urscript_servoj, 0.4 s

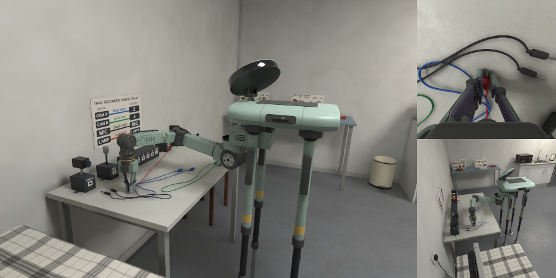R joints 14 99 -83 93 99 -97 -19, 671 294 24, 0 -1 -100, 99 17 0, 12. Torso joints 545. Base. Camera -146 1249 598, 37 -89 -25, -92 -39 2
servoj([0.2379, 1.7290, -1.4506, 1.6276, 1.7343, -1.6935, -0.3354])
rq_move(229)
set_torso([0.545])
set_base([0.000, 0.000, 0.0000])

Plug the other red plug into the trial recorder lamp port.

servoj([0.2380, 1.7246, -1.4456, 1.6305, 1.7341, -1.6802, -0.3319])
rq_move(207)
set_base([0.000, 0.000, 0.0011])
